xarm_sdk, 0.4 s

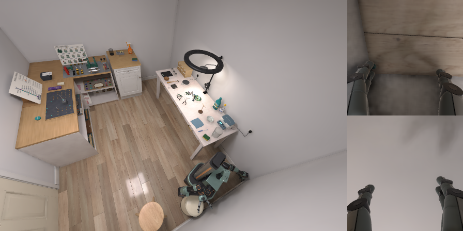R 103 -430 742, 79 -46 -39, 52 85 5, 126, tips 0 -75 146, 12 74 147, -12 74 147. L 466 592 25, 2 10 -100, -95 32 1, 126, tips 0 75 146, 12 -74 147, -12 -74 146. Base. Camera -302 -831 2374, -33 51 -80, 71 69 14
right.set_servo_cartesian([102.6, -429.7, 742.3, 172.4, 66.7, 141.5])
right.set_gripper_position(850)
right.move_thumb(0.0, -74.9, 145.6)
right.move_index(11.5, 73.6, 146.7)
right.move_middle(-11.5, 73.6, 146.7)
left.set_servo_cartesian([465.9, 592.5, 24.7, 179.2, 5.6, -109.0])
left.set_gripper_position(850)
left.move_thumb(0.0, 75.1, 145.6)
left.move_index(11.5, -73.9, 146.7)
left.move_middle(-11.5, -74.1, 146.4)
base.move(0.0, 0.0, 0.0)

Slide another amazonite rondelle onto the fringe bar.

right.set_servo_cartesian([102.5, -429.7, 742.3, 172.3, 66.6, 141.4])
left.set_servo_cartesian([467.2, 592.1, 18.9, 179.2, 5.6, -109.0])
left.move_thumb(0.0, 75.0, 145.7)
left.move_index(11.5, -73.5, 146.8)
left.move_middle(-11.5, -74.0, 146.4)
base.move(0.1, -0.1, 0.0)
